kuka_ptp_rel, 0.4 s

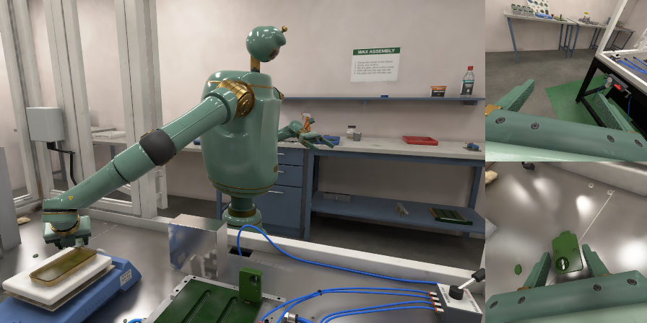R joints -25 66 -121 49 23 61 82, -343 -551 19, -47 45 -76, 69 72 0, 57. L joints -31 8 44 143 -117 79 -74, 307 308 222, 80 -49 -34, -53 -85 -3, 110. Torso joints 371. Base. Camera 427 -1114 459, -35 91 -22, 93 36 0

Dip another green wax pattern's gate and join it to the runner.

R: PTP_REL {A1 -0.08, A2 0.36, A3 0.10, A4 0.47, A5 0.01, A6 -0.05, A7 -0.27}
R: GRIP(36.4)
